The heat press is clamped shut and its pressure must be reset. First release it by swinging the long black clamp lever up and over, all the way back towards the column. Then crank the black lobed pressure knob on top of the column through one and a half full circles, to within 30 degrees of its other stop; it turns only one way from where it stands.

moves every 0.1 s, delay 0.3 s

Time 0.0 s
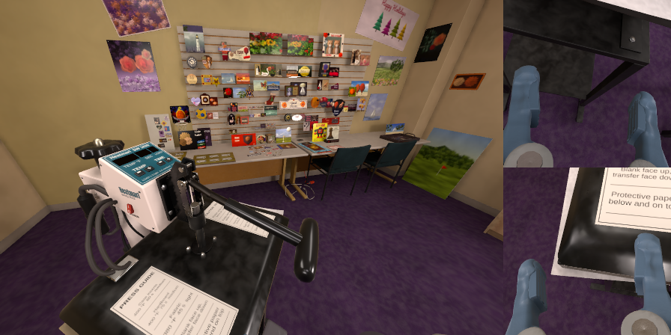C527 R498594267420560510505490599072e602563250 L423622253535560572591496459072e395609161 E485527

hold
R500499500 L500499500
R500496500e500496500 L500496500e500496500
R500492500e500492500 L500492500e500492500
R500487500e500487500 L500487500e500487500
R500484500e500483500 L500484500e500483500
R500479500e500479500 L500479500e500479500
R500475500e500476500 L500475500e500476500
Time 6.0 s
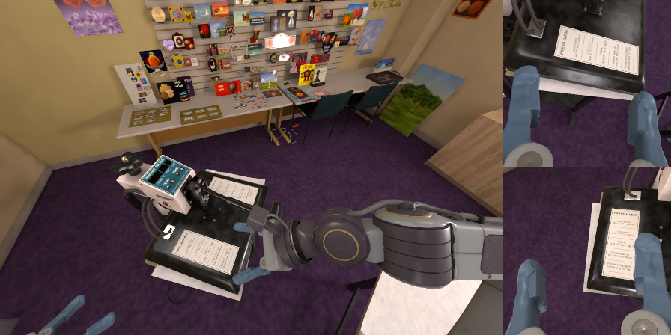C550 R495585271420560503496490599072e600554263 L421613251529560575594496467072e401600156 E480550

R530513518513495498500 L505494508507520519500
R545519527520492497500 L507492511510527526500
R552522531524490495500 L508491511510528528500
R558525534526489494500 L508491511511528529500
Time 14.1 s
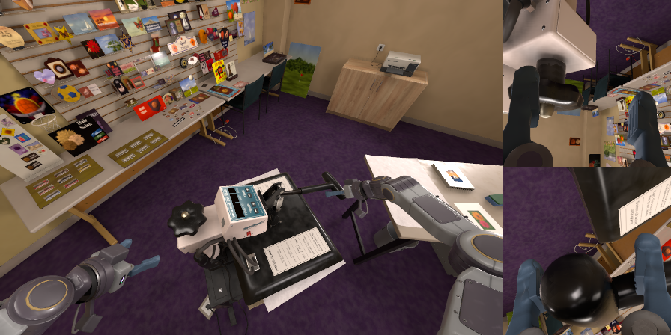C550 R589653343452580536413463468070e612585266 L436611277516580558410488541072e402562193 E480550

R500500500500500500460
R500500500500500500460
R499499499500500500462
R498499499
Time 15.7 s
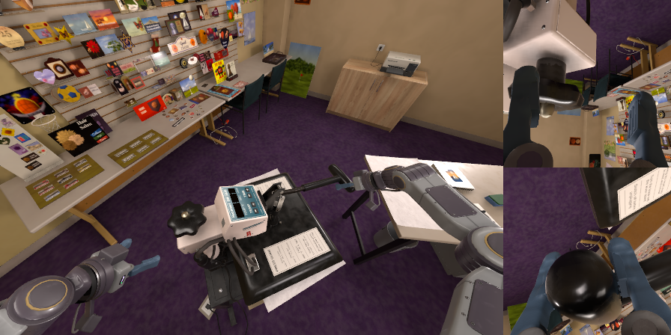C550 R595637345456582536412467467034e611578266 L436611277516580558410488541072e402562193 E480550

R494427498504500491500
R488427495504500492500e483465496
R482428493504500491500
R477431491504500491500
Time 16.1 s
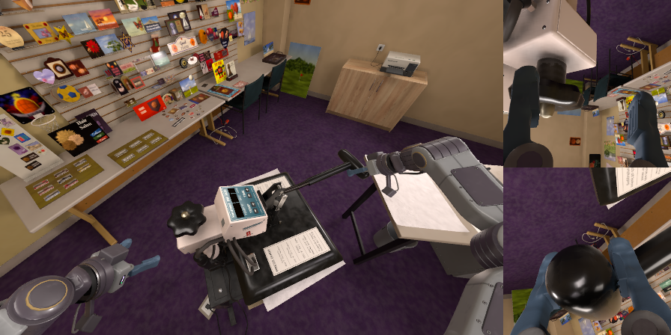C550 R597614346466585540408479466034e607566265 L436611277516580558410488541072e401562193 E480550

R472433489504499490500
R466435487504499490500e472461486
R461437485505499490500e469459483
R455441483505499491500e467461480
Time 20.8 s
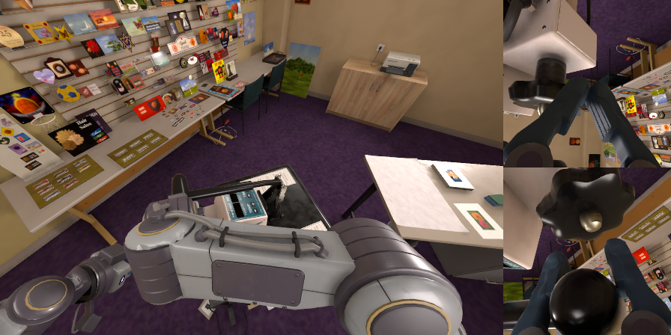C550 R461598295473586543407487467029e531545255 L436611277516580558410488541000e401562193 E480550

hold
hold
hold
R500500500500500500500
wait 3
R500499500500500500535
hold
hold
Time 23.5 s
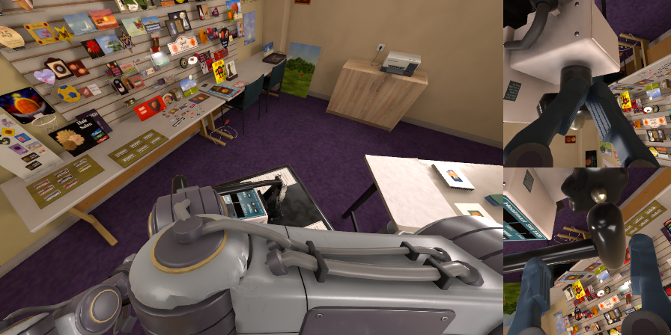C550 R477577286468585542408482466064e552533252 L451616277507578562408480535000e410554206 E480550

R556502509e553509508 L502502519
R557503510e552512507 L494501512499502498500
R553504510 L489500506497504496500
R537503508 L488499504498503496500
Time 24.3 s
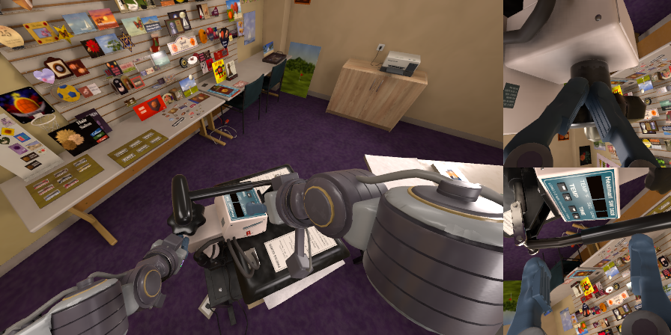C550 R512577291468585542408482466064e584538256 L455619286503577564408476532000e414554214 E480550

hold
hold
R499500501
hold
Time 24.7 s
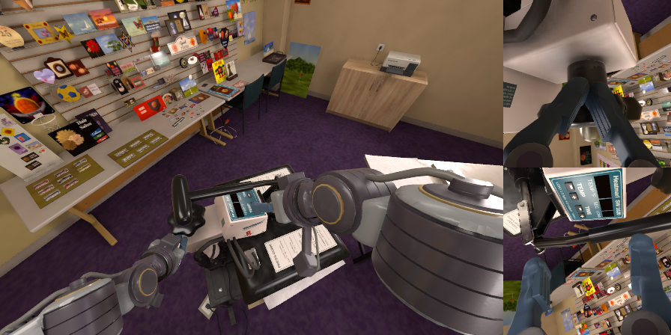C550 R513577291469585542407483466064e584538256 L454619286503576564408477532000e414554214 E480550

R499499501
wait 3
L486500504497504496500
L474500508494508492500
R499500501 L466500515492510489500
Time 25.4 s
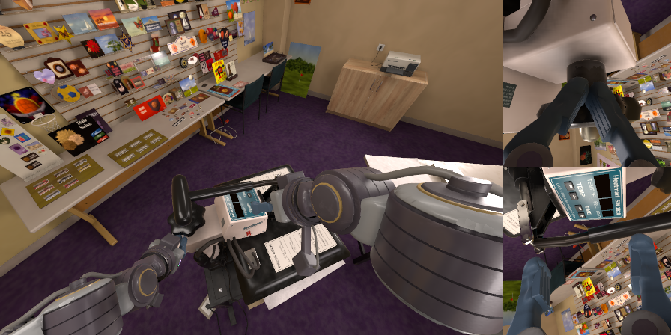C550 R513577291469585542407483466064e584537256 L454619286503576564408477532000e414554214 E480550

L467499521492511488500e484521494
L472499527492511487500
L479499532492511487500
L488499536492511487500
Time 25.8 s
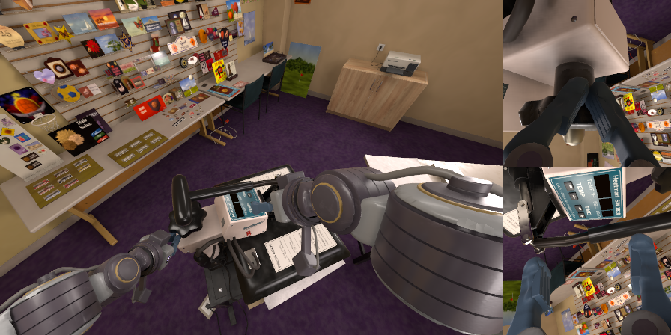C550 R513577291469585542408483466064e584537256 L447619289516580557410488541000e408560209 E480550

L496499539492511488500
L505498539493511488500
L514498537493511487500
L523497532493511487500
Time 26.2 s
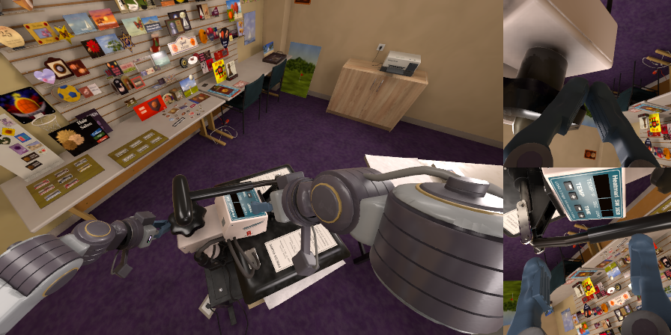C550 R513577291469585542407483466064e584537256 L440619301538582543417510555000e411564219 E480550

L527497527493510488500
L512497520497505494500
L491498511501499501500
L470501493505493507500
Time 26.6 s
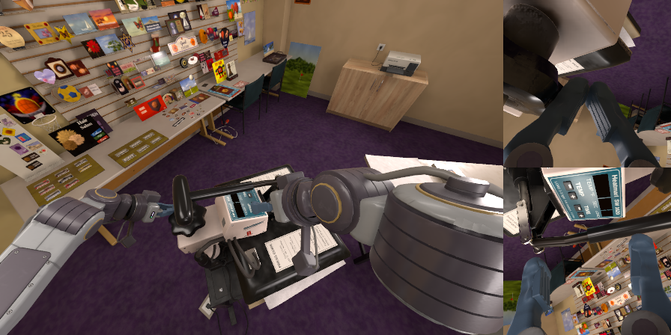C550 R513577291469585542407483466064e584537256 L446619312555579529428527563000e425569234 E480550

L462500475508490511500
L470500458510488513500
L483499449510488514500
L500499445510488514500e460493437
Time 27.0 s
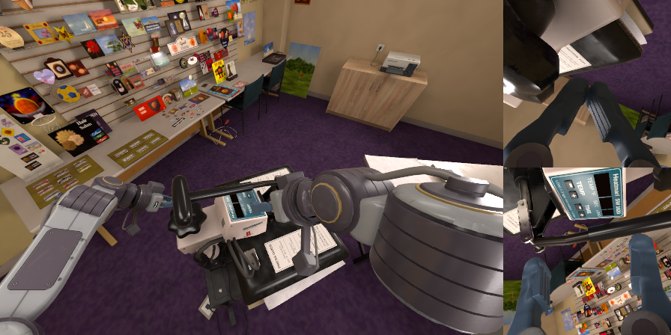C550 R513577292469585542408483466064e584538256 L441619313551580532425523562000e421568231 E480550

L513499445510488514500e472496446
L526500450509488514500e485495462
L535500458509488514500
L545501469509487514500
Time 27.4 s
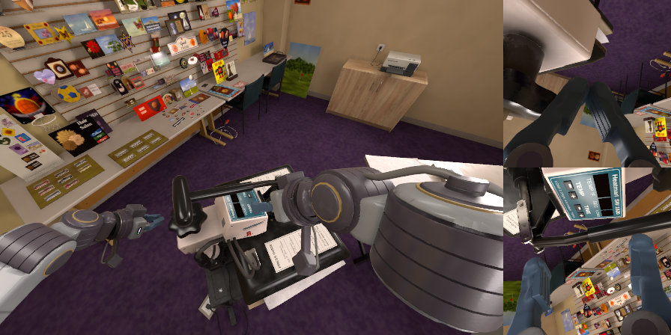C550 R513577292469585542408483466064e584538256 L436619296531581549414502551000e406564209 E480550

L551500480509487514500
L555500494509488514500
L554500507509488514500
L547500523510488514500e588476558
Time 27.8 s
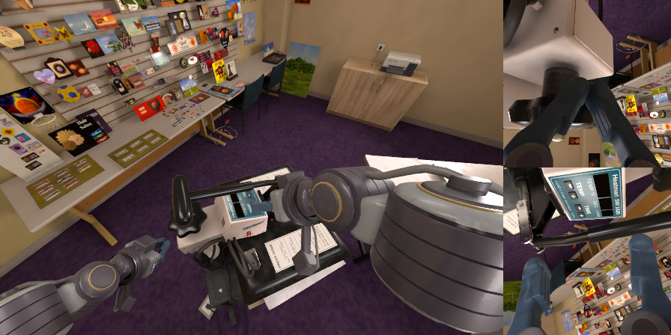C550 R513577291469585542408483466064e584537256 L448618282508578562408482535000e409557208 E480550

L537499534510488513500e583491548
L517499534507491510500e554502531
L499500525
L485500505499501499500
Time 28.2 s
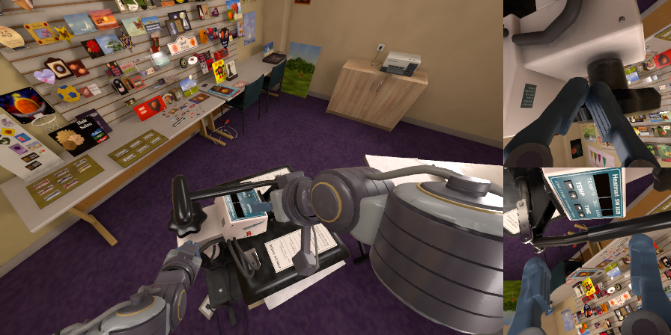C550 R513577292469585542407483466064e584537255 L466618285485570570409462518000e437547227 E480550

L477500491495506493500
L469500484493509490500
L462501484492510489500
L460501492492510488500
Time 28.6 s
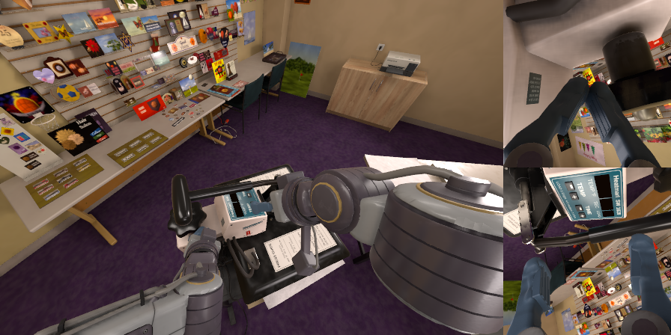C550 R513577291469585542407483466064e584537256 L468618290482568571410460516000e438547228 E480550

L459502498491510488500
L460502506491510488500
L463502512491510488500
L466501519492510488500
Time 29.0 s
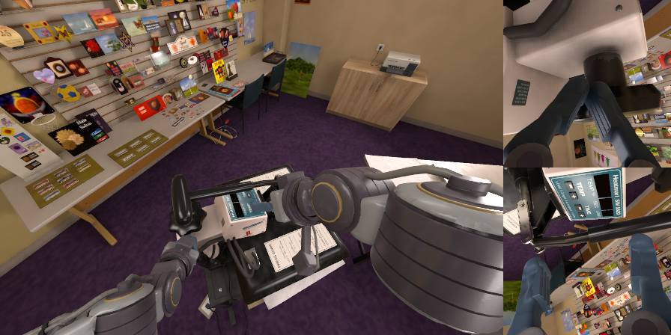C550 R513577291469585542408483466064e584537256 L458618285499575566408472529000e416553215 E480550

L470501524492510487500
L476500530493510487500
L483500533492511487500
L491499537493511488500
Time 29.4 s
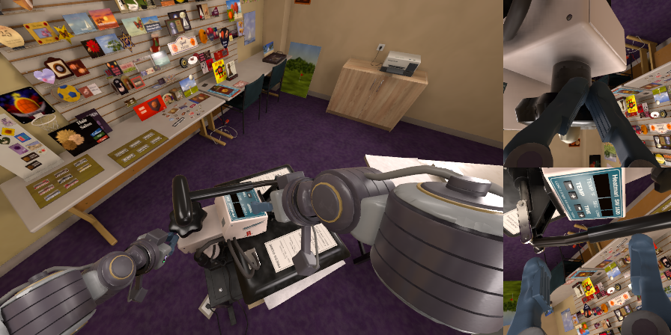C550 R513577291469585542408483466064e584537256 L446619289517581556410489543000e408560209 E480550

L498499538493511488500
L506499538493510488500
L513498535493510487500
L522498530493511487500
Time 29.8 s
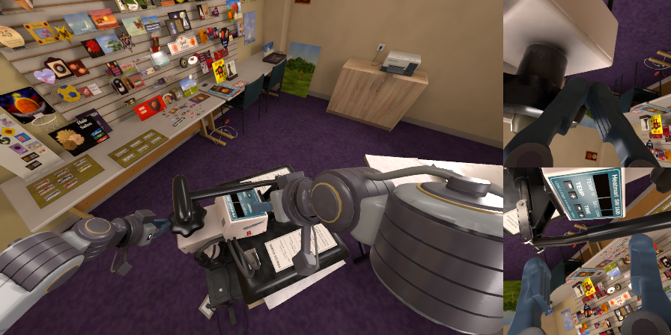C550 R513577291469585542407483466064e584537256 L441619300536582544417508555000e412563219 E480550

L527498524493510488500
L523498515495508492500
hold
hold
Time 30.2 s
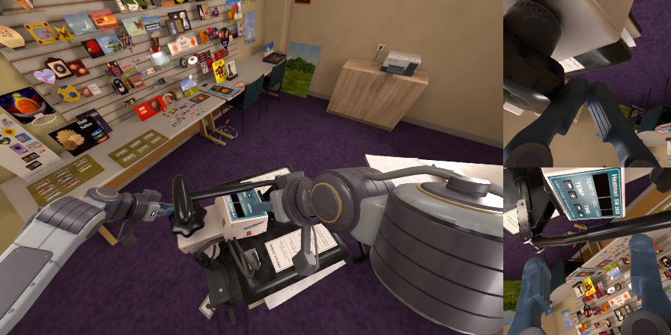C550 R513577291469585542407483466064e584537255 L446619312555579528428527563000e425568234 E480550

L504500500501500499500
hold
hold
L491501503502498502500
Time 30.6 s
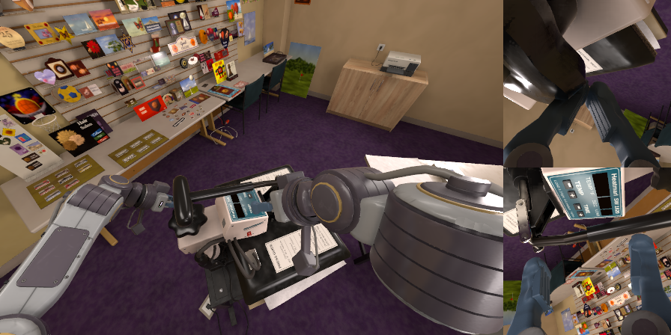C550 R513577292469585542408483466064e584537255 L449618314558578525431531565000e429570237 E480550

L478501503504495505500
L464501492506491509500
L459500475508489511500e457486460
L469500458509488513500e448484443
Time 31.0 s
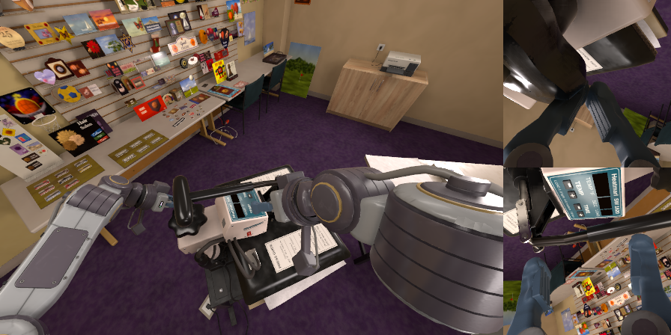C550 R513577292469585542408483466064e584537255 L448619315557578526430529565000e428570237 E480550

L482499449510488514500
L499499445510488515500
L512499445510488514500
L525499451510488514500
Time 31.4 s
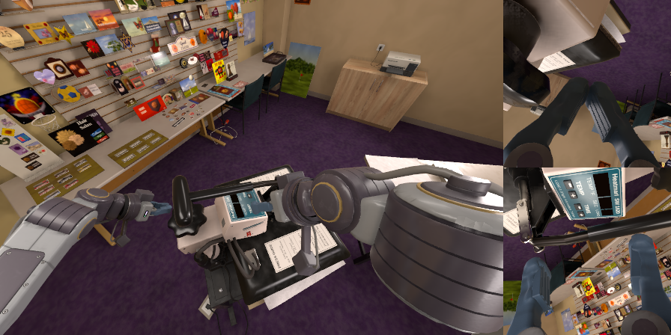C550 R513577292469585542408483466064e584538256 L435619303539581543417510555000e412565219 E480550

L535500458509488514500
L545500469509488514500
L551500480509488514500e534470531
L554500494510488514500
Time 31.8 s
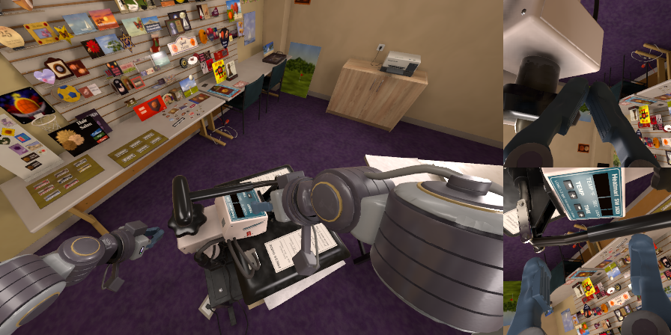C550 R513577292469585542408483466064e584537256 L440618287519580556410491543000e405561204 E480550

L554500507510488513500
L548500523510488513500
L538499534509488513500
L518499534507491510500
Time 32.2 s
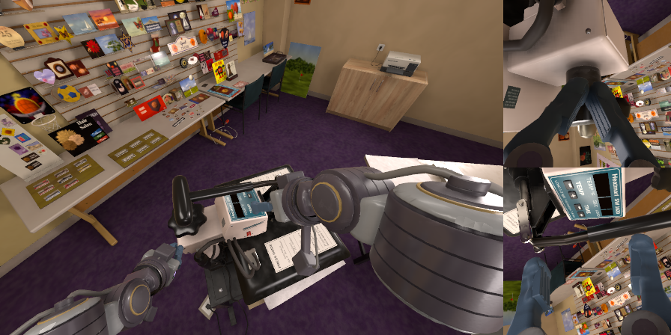C550 R513577292469585542407483466064e584537255 L460618282493573568409469525000e422550218 E480550

L498500525
L484500505499501498500
L478500487495506492500
L469501480492509489500
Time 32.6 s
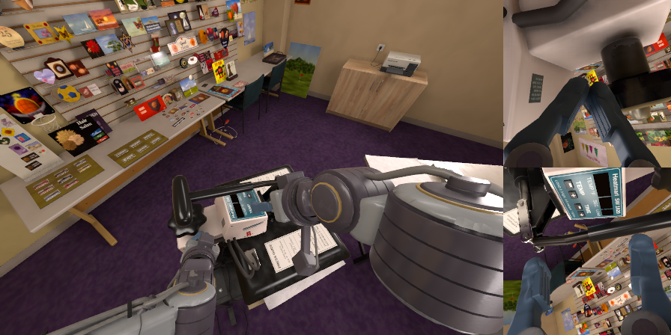C550 R513577292469585542407483466064e584537255 L469618292477565572411456512000e444547230 E480550

L464501481491511488500e428516459
L462501488490511487500e432524457
L460501495490511487500
L459501505491511487500
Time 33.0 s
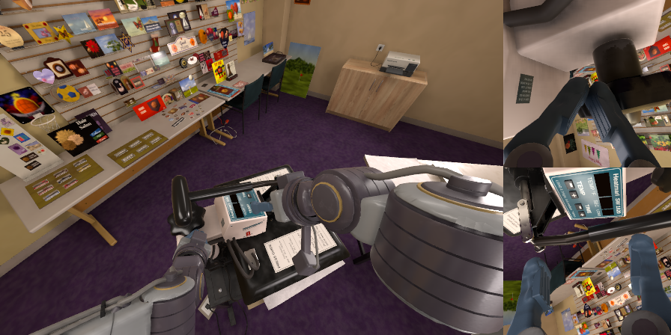C550 R513577292469585542408483466064e584538256 L463618288489571570409465521000e426549221 E480550

L461501513491511487500
L466501522492511487500
L471500528492511487500
L479500534492511487500
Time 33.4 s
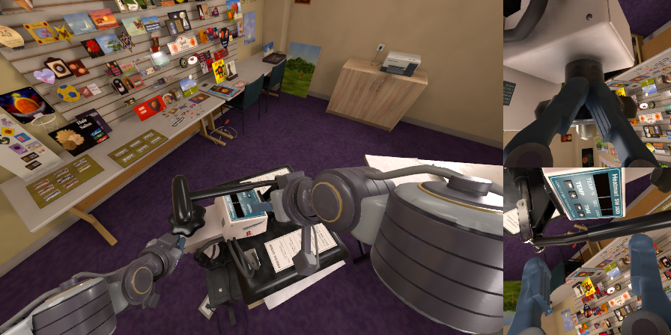C550 R513577291469585542408483466064e584537256 L450618287510579561409483537000e409558209 E480550

L487499538492511487500
L496499540492511487500
L504499539493511487500
L510498532494509489500
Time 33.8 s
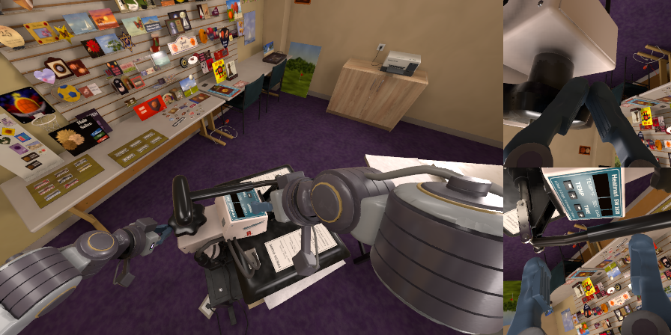C550 R513577291469585542407483466064e584537256 L441619296530582548414502550000e410562215 E480550

L512498523496507492500
L511498514498505495500
L510498509499504496500
hold
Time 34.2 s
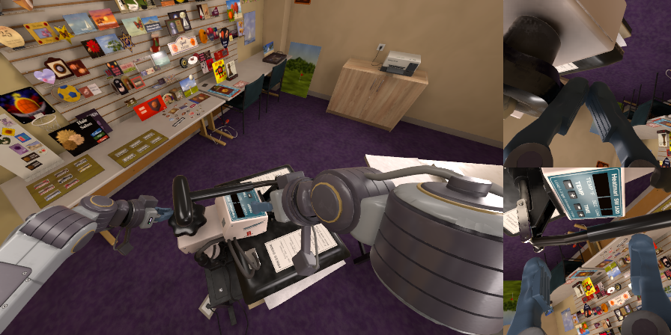C550 R513577291469585542407483466064e584537256 L442619307547581535422519560000e419565228 E480550

hold
hold
hold
L489497505503498502500
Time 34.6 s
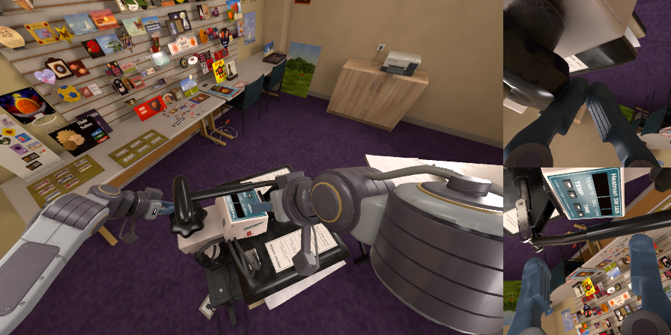C550 R513577291469585542408483466064e584537256 L444619310551580532425523562000e421566231 E480550

L474494506505495505500
L460489498506493507500
L455485483506492508540
L459481470506493508540
L465480462505493507540e470486452
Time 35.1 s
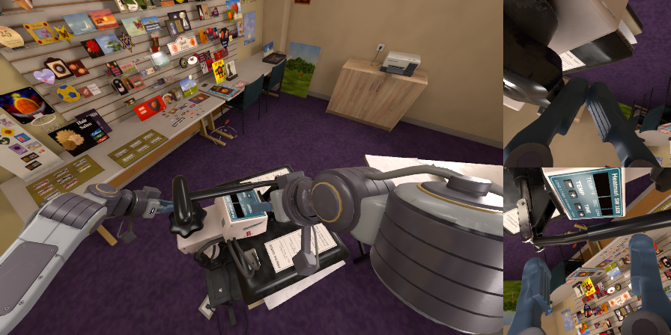C550 R513577292469585542408483466064e584538255 L437617311545581537421517559000e420565229 E480550

L470479457504494506540e473489450
L475480457503496505540
L484486469502498503540
L493493484501499501540
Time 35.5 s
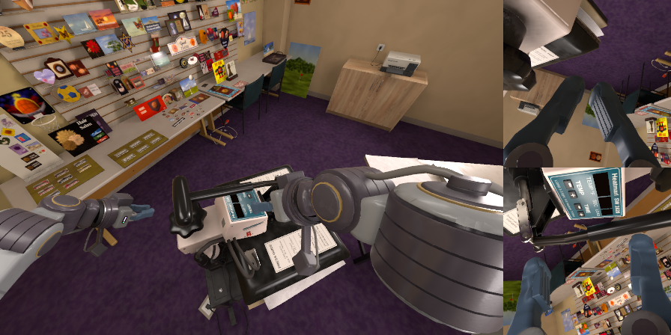C550 R513577292469585542408483466064e584538256 L425611301536581546416507553014e410560213 E480550

L499498496500500500536
L500500499
hold
hold
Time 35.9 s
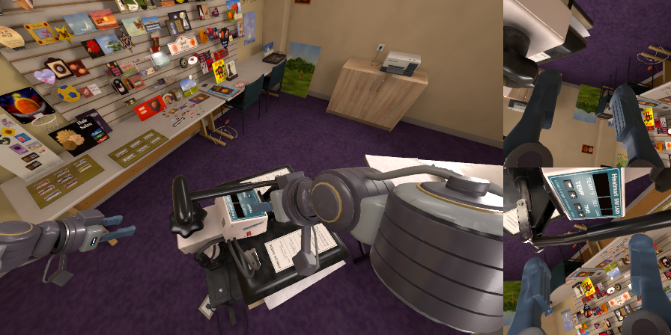C550 R513577292469585542408483466064e584538256 L420607291531581549414502551049e406559204 E480550

hold
hold
hold
hold
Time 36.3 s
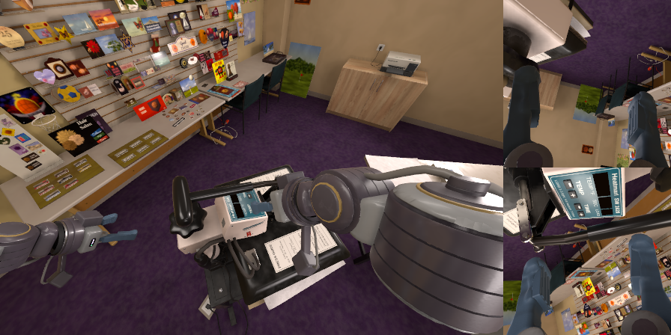C550 R513577292469585542408483466064e584538256 L420607291531581549414502551072e406559204 E480550

hold
hold
hold
hold
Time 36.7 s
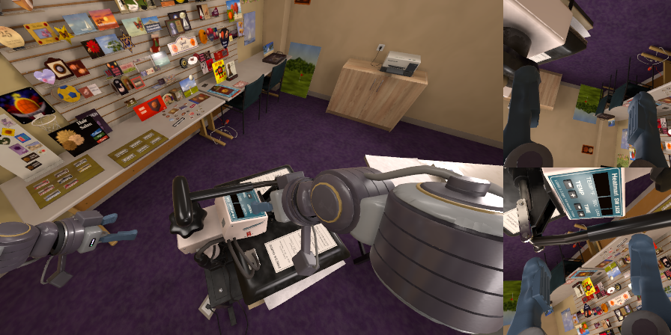C550 R513577292469585542408483466064e584538256 L420607291531581549414503551072e406559204 E480550

hold
hold
hold
hold
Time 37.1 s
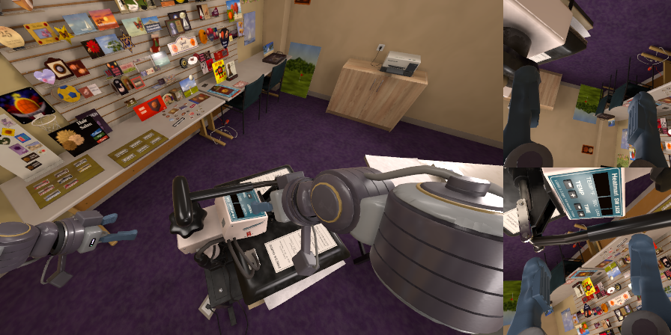C550 R513577292469585542408483466064e584538256 L420607291531581549414503551072e406559204 E480550

done
